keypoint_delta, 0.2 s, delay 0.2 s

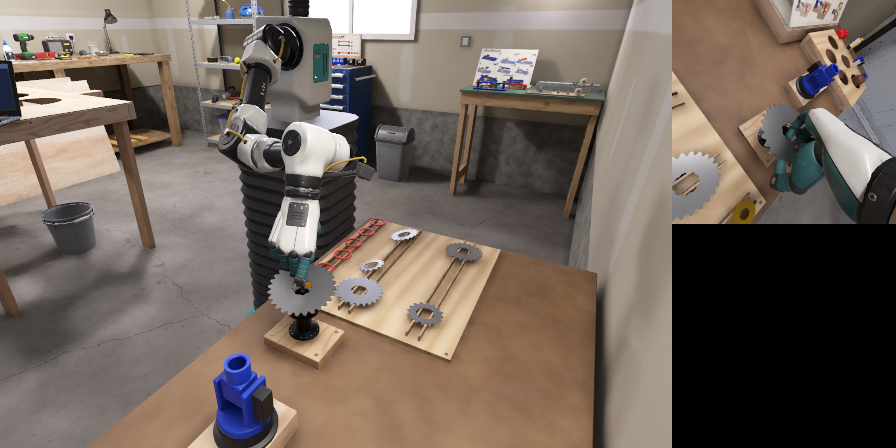R -53 393 596, -1 97 23, -16 22 -96, 21, tips 17 22 107, 17 71 108, 6 44 69, -10 41 61, -21 40 55. Base. Camera 1300, 0 44 90, 100 0 0

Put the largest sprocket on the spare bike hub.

R499510501499505483504498512t500505499i501493497m500500499r500500499l500500499 B500500500
